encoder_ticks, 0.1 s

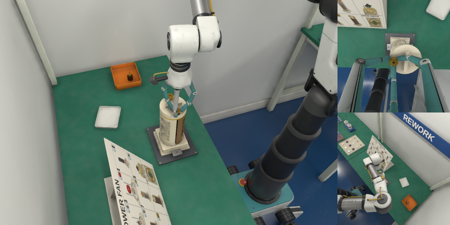R joints 97 44 -111 123 85 -74 -164, 481 -132 252, 0 1 -100, -44 -90 0, 23, tips 0 -17 200, 15 9 200, -16 10 200. Torso joints 532. Base. Camera 701 428 979, -20 -60 -78, -96 29 3
3153,2543,784,3451,3018,1211,180,23,0,-17,200,15,9,200,-16,10,200,532,0,0,2048

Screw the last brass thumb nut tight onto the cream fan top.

3151,2544,786,3450,3018,1211,221,7,0,-13,199,8,5,198,-12,7,198,532,0,0,2048
